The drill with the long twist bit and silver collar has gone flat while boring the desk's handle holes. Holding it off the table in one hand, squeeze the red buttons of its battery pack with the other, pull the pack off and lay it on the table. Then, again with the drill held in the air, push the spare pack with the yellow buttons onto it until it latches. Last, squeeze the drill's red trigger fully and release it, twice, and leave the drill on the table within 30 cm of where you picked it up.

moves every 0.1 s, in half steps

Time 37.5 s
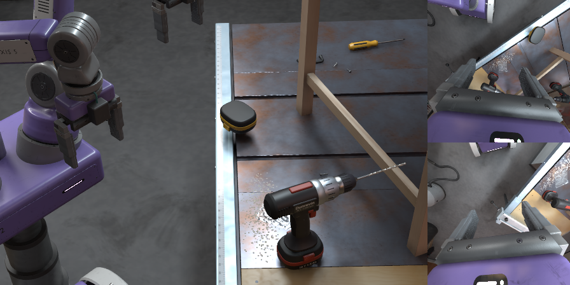C540 R435710491500600500570500571094e364669508 L470707588500600500570500571094e403664617

hold
R500506500 L500506500
R500518500e500518500 L500518500e500518500
R500534500e500536500 L500534500e500536500
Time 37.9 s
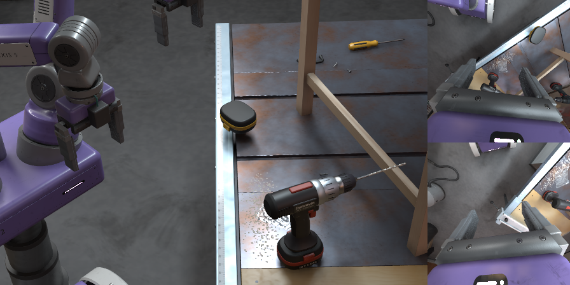C540 R435712491500600500570500571094e364670508 L470710588500600500570500571094e403665617

R500548500e500544500 L500546500e500544500
R500550500e498542500 L500550500e498542500
R500548500e498542500 L500550500e498542500
R500544500e500542500 L500544500e500542500
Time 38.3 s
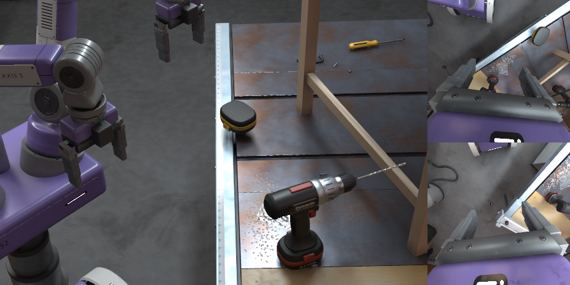C540 R435723491500600500570500571094e364680508 L470720588500600500570500571094e403675617

R500540500e500542500 L500540500e502542500
R500534500e502542500 L500534500e502542500
R500520500e504536501 L500520500e502534498
L500506500
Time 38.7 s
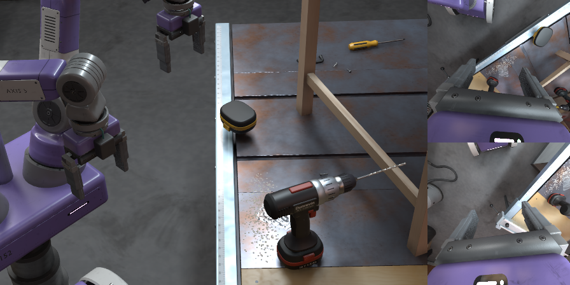C540 R435729491500600500570500571094e364689508 L470726588500600500570500571094e403683617

R500500500
hold
hold
hold
L512506485500494498486
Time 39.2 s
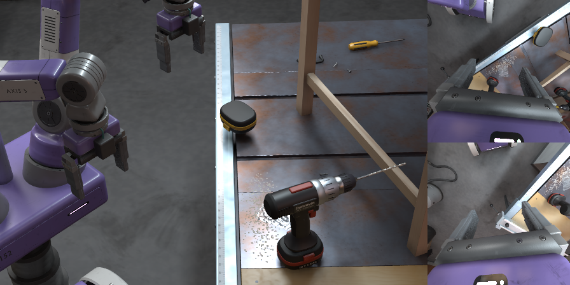C540 R435729491500600500570500571094e364689508 L470726588500600500570500571094e403683617

L528512467499486494500
L546520445497478492500
L560526429497470490500
L567530420498466486500
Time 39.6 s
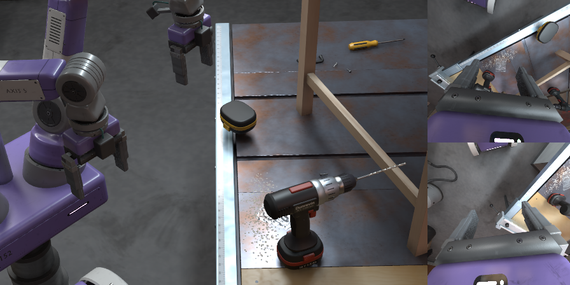C540 R435729491500600500570500571094e364689508 L479730577506600499558497581080e411683612

L570530416498466486500
L568530416496466485500
L570530416496466485500
L569528418496466485500
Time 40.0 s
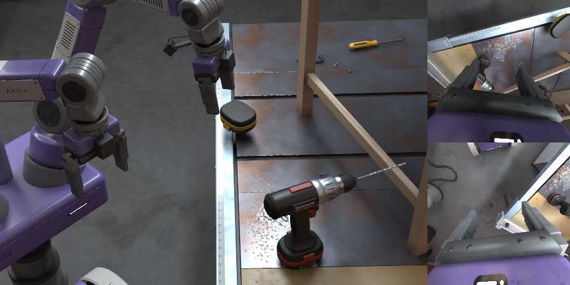C540 R435729491500600500570500571094e364689508 L494736560516599500535494593080e425686604

L569528418498464486500
L570530416498464484500
L570530416496466483500
L569530418496466485500
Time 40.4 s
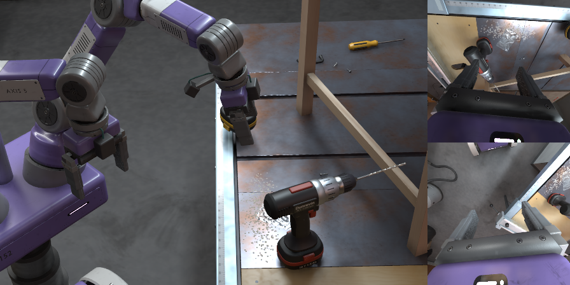C540 R435729491500600500570500571094e364689508 L509743542526597504509493599080e439692590

L569530420496466485500
L568536428498464486500
L562542440498464484500
L554552461498466484500
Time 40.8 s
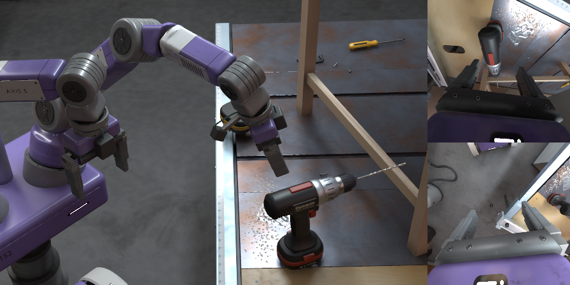C540 R435729491500600500570500571094e364689508 L523751526533594510482496598080e449704571

L545558480498468486500
L533552494497474490500
L522540501497482492500
L510522503499490494500
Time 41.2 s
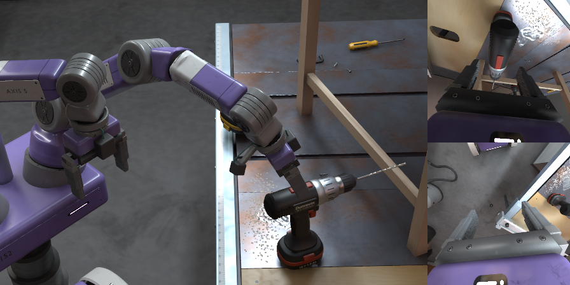C540 R435729491500600500570500571094e364689508 L531761524539591516463500593080e452711565

hold
hold
hold
L509506505
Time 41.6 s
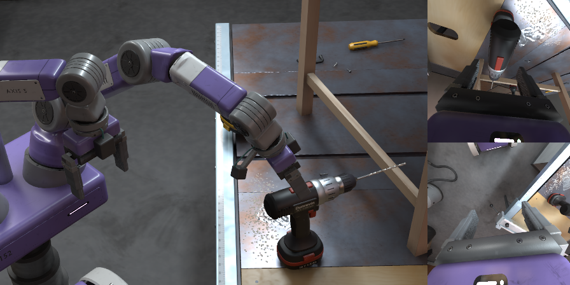C540 R435729491500600500570500571094e364689508 L531762524539590516461500592080e452711565

L521514509
L531526512
L536536515
L536544515
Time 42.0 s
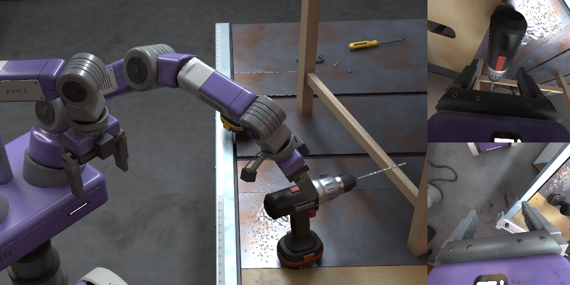C540 R435729491500600500570500571094e364689508 L537767526539590516461500592080e456715564

L532548514
L525546511
L519538507
L514530504
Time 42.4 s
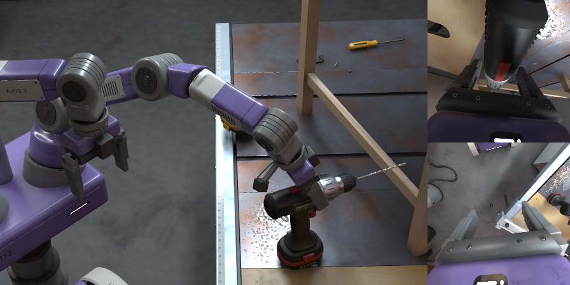C540 R435729491500600500570500571094e364689508 L542777529539591516461500592080e459721564

L510522503
L504512503
hold
L500500500
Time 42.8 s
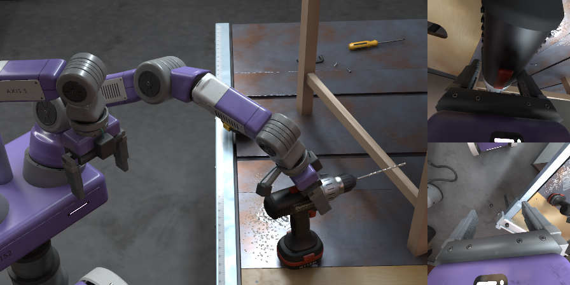C540 R435729491500600500570500571094e364689508 L544780529539590516461500592080e460722564

hold
R500500500500500500478 L500500500500500500460
L500500500500500500460
L500500500500500500460
hold
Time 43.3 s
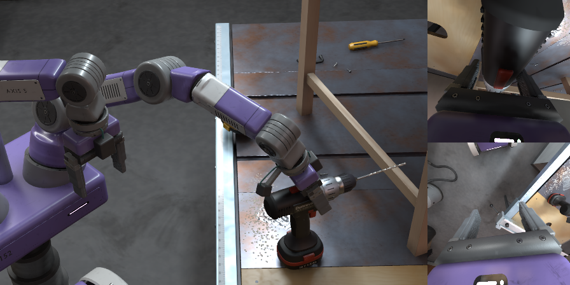C540 R435729491500600500570500571076e364689508 L544780529539590516461500592076e460722564

hold
L500500500500500500460
L500500500500500500490
L500500500500500500490
R502502500 L500498500500500500490
R508508503501498494500 L496488499500502500500
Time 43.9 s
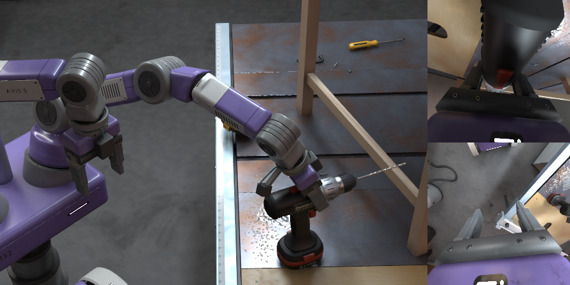C540 R435729491500600500570500571072e364689508 L544780529539590516461500592059e460722564

R513514508500496486500 L492478499500504500500
R519522513499492476500 L480472499500512500500
R526528520498490467500 L466468498500520500500
R529532522498488466500 L458472497498526500500
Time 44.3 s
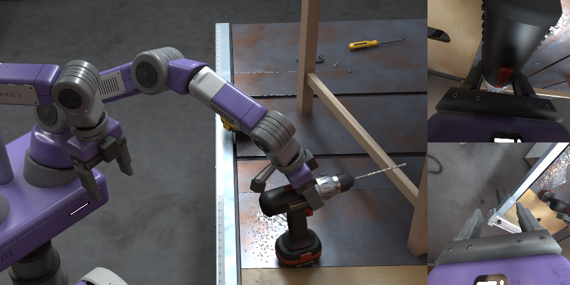C540 R440734494516599500566489575072e357686508 L540778529540590514470499595059e458716567

R531532522499488464500 L454474496498526500500e480452544
R534534521499488464500 L456480498500526500500e482458542
R533534523499486464500 L458486498500524502500e482466532
R531534524497484463500 L466498498498518502490
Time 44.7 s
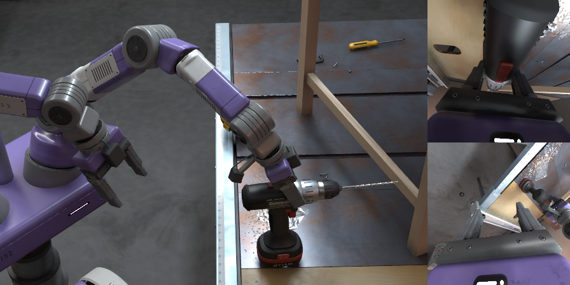C540 R448742498541591502553474581072e349684507 L532777528542591505489500599056e454707576

R533534523497486463500 L478504499498512500490
R535534523497486463500 L484512500500508500490
R537536523495484463500 L490520501502504502490
R537538523493484465500 L492522503
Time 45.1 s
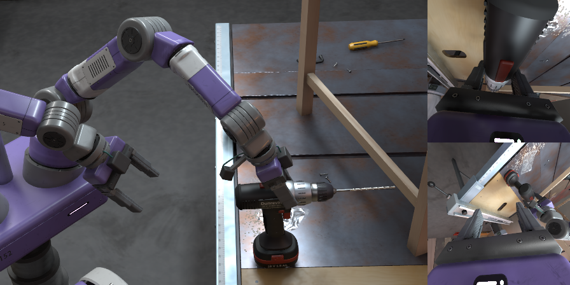C540 R454748503561579505538466586072e346684506 L529777528544590501496501600055e452705578

R537538525491486464500
R539538525491486464500
R539536525488486466500
R539538523488488466500
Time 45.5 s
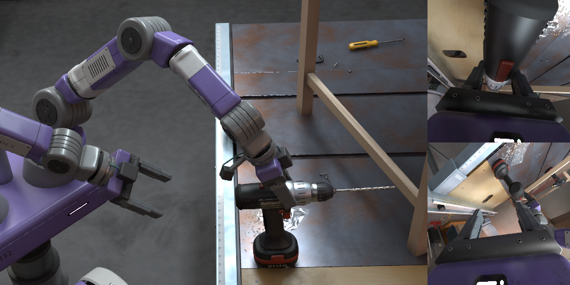C540 R463758509580559507517465592072e351686502 L529777528544590501496501600055e452705578

R539538525487488464500
R537538527485490464500
R537540527484492466500
R539540527484494466500
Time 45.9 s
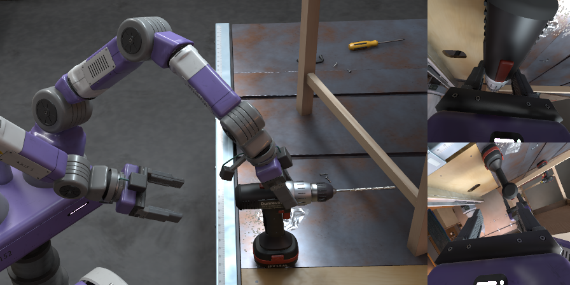C540 R471766514592538509502473596072e364692499 L529777528544590501496501600055e452705578

R539540525482496465500
R539540527483498463500
R537540525485500464500
R537540525485502464500
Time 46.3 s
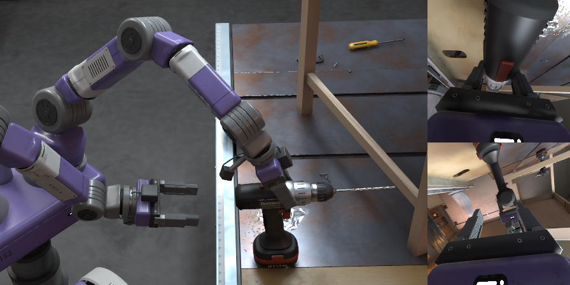C540 R479776520599514508494486599072e383705500 L529777528544590501496501600055e452705578

R537538525485504464500
R545544526486504466500
R560546522490504470500
R574544518493502479500
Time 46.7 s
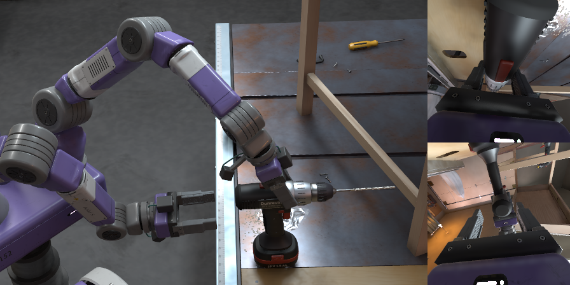C540 R489785525599490505495498600072e401725505 L529777528544590501496501600055e452705578

R581538513496502487500
R570530505
R552520503
R528508500
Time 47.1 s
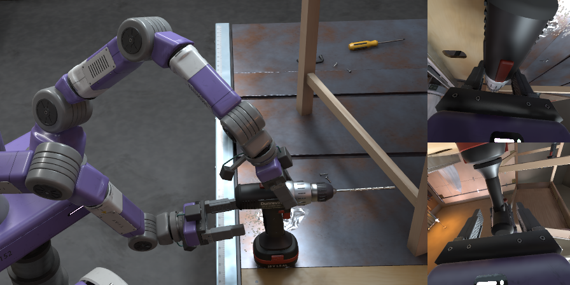C540 R503792527599484504496500600072e408738509 L529777528544590501496501600055e452705578

hold
hold
hold
hold
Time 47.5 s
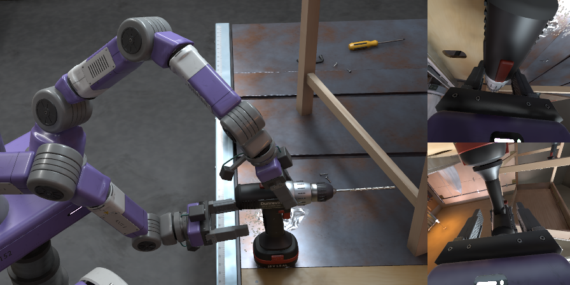C540 R505792527599485504496500600072e408739509 L529777528544590501496501600055e452705578

L498492500500500500500
hold
hold
hold
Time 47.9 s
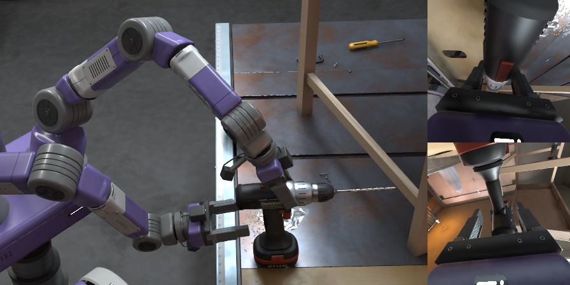C540 R505792527599485504496500600072e408739509 L529777528544590501496500600055e451705578

hold
L496490499
hold
hold
hold
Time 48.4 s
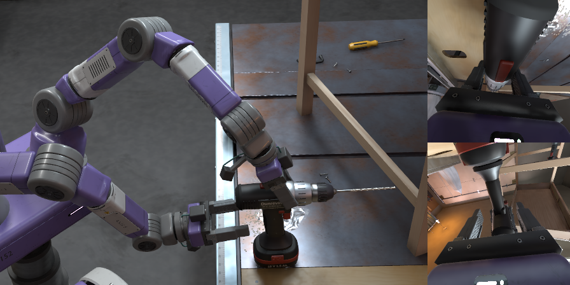C540 R505792527599485504496500600072e408739509 L529777528545590502496500600055e451705578

L498498502500500500539
hold
hold
hold
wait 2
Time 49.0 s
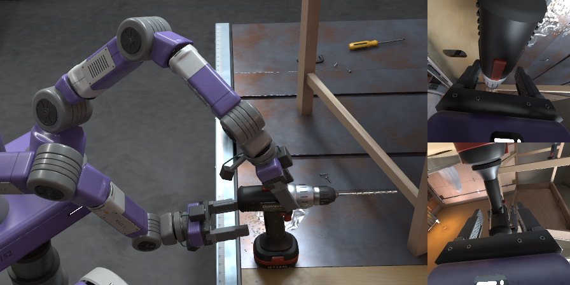C540 R505792527599485504496500600072e408739509 L529776528545589501496500600081e451704578

hold
L500504500
R502500500 L498504500
R512500500 L490502501499500504500
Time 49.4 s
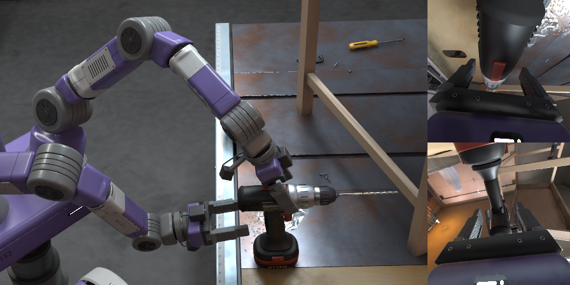C540 R505792527599485504496500600072e408739509 L529777528544590502496500600094e451705578

R524500499 L481498504
R540500499500502500500 L476472511499498504500
R555498499500504500500 L473444519499498504500
R563500498 L478440542497498508500
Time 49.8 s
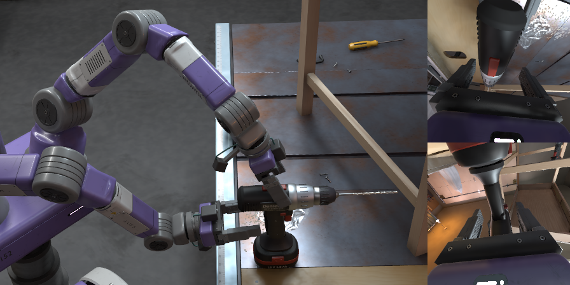C540 R514792527599485503497500600072e410743511 L524771530542591501495501600094e448701581

R565498496500502500500 L491450569494496513500
R565498498 L502464589492494517500
R561498500500502500500 L506474594490494517500
R548498500 L506478590492494515500
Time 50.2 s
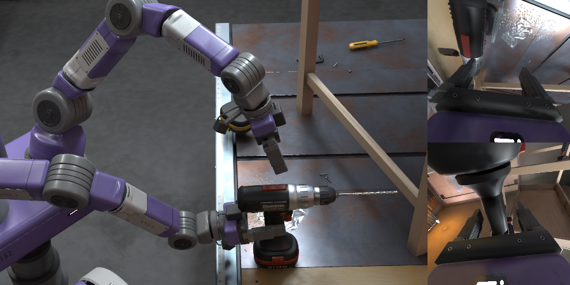C540 R527792526599484502498500600072e413753516 L523762547532595497491506599094e444697592

R536498501 L505480583492494515500
R530500500 L506484565494496511500
R524500501 L504490545497498508500
R512500500 L501494522
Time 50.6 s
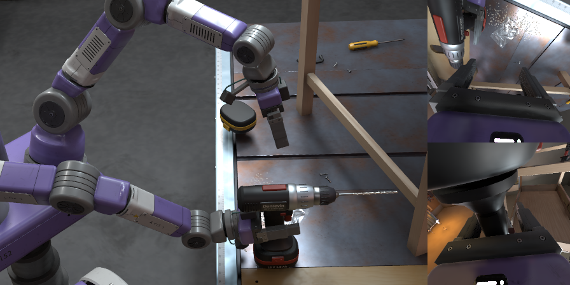C540 R534791527599484501499500600072e414760519 L524759561524597494488509599094e443696598

L501498508
R500498498
hold
R500500500500500500460
R500500500500500500460
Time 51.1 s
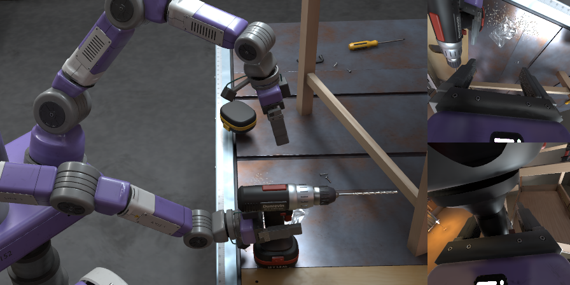C540 R535791526599484501499500600072e414760520 L524758562523597494488509599094e443696598

R500500500500500500460
hold
hold
R500500500500500500460
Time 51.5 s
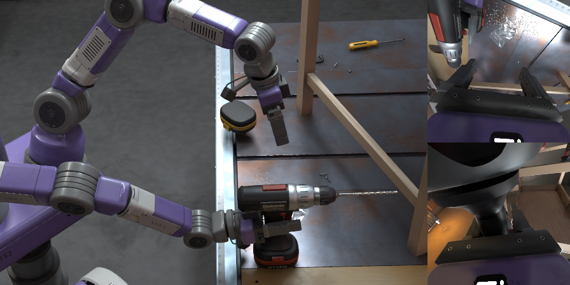C540 R535791526599484501499500600043e414760520 L524758562523597494488509599094e443696598

R500500500500500500460
R499500504500500500490
R499498504498500500490
R499484504498500500490
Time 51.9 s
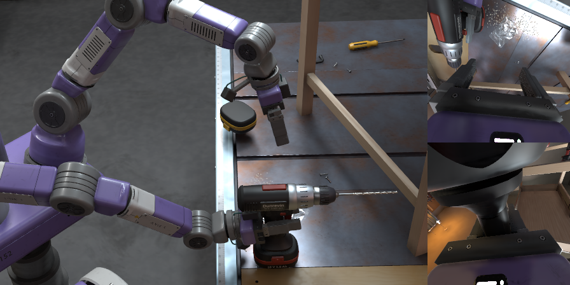C540 R535791526599484501499499600039e414760519 L524758562523597494488509599094e443696598

R499468504
R497448504490498499500
R494432499480498499500
R490438497470496498500
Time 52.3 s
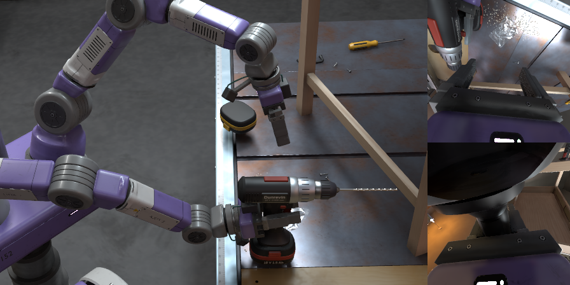C540 R534785526599485503498507600039e413753518 L525759562523597494487509599094e443696598

R490468499466494500500
R490486499464494499500
R490490499464496497500
R488488500464494497500
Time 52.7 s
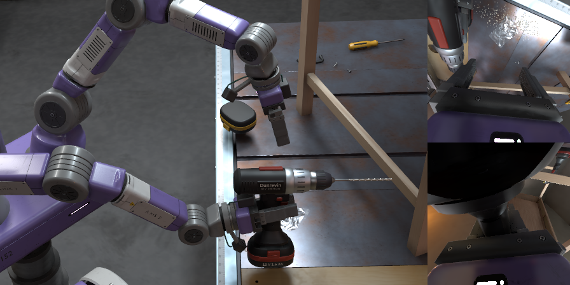C540 R532782526598486512494534594039e412747517 L525759562523597494487509599094e443696598

R486488500464494497500
R486488498464494497500
R488492500464494497500
R488490500464494495500
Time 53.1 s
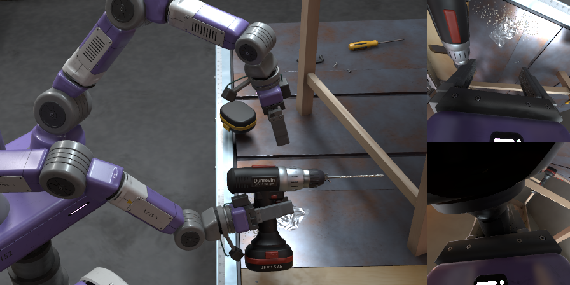C540 R529782526597488520490558581039e412744517 L525759562523597494488509599094e443696598

R488488500465494493500
R486490498465494493500
R486490498463494493500 L498498500
R486490500463494493500
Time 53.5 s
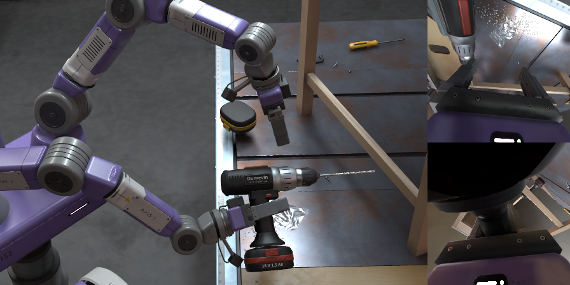C540 R526782526596490528490578562039e411742518 L525759562523597494487509599094e443696598

R488490500465494491500
R488490500465492489500
R486492500465492491500
R486492500465492489500
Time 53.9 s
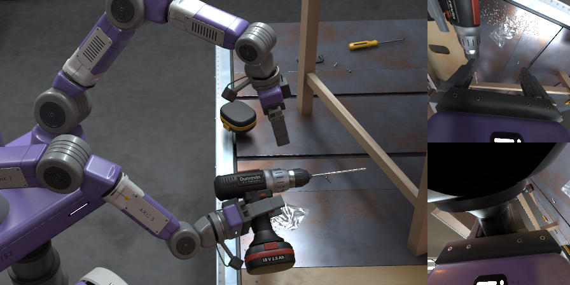C540 R524782526593492536493592538039e411741518 L525759562523597494488509599094e443696598

R486490500465492489500 L496498501498498502500
R486492500465492489500 L494498497494496503500
R486490500465494487500 L493498491489494507500
R486492500466492485500 L490498485482492514500
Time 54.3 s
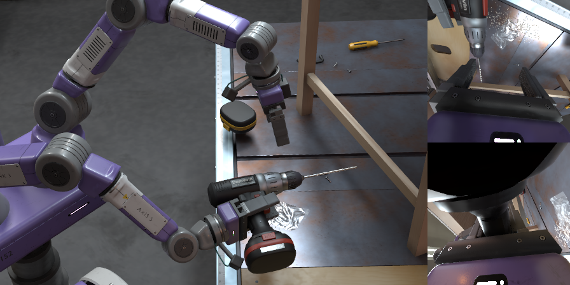C540 R521781526590494543501599513039e411740519 L524759561521597490485513598094e444696598

R486492500468492486500 L488500480475490519500
R486494500468492486500 L487500476473488521500
R486492502468490486500 L485498476473486523500
R486492500466490485500 L485498476473486525500
